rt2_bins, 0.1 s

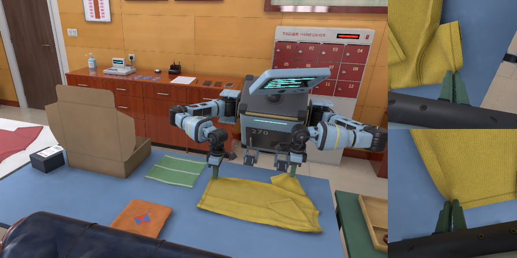R 517 -211 789, 0 0 -100, 100 -1 0, 5. L 436 136 824, 1 -1 -100, -100 0 -1, 3. Base. Camera 1609 32 1536, -87 -28 -41, -31 95 1

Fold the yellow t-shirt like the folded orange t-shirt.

0 130 128 130 128 128 128 240 133 128 135 129 128 128 254 128 128 128
